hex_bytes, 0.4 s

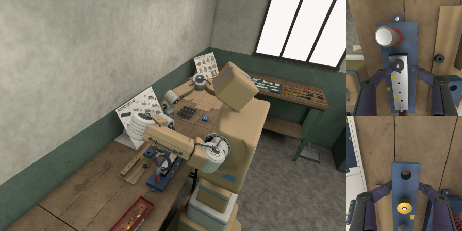R 18 882 1110, 0 100 0, 89 0 -45, 42, tips 0 -28 145, 0 31 146. L -4 860 787, 1 100 0, -90 0 44, 38, tips 0 24 146, 0 -31 148. Base. Camera 938, 4 55 84, 100 -7 0

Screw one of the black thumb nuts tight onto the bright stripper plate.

7E57FD7FD800800800C788008008008008008008AF656807800800800C298008008008008147F7800800800
